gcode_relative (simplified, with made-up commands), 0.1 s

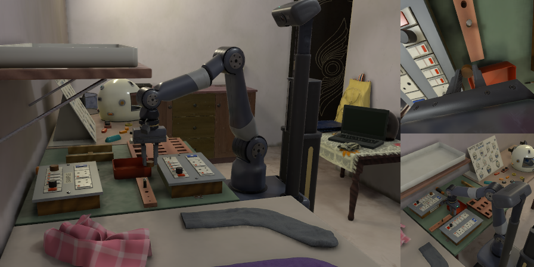R 476 108 49, 0 0 -100, 100 3 0, 27. Base. Camera 614 1330 462, -24 -94 -25, -97 25 1

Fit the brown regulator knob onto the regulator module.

G91 G1 X-18.0 Y-11.8 Z4.7 A0.0 B0.0 C0.0 S17.4
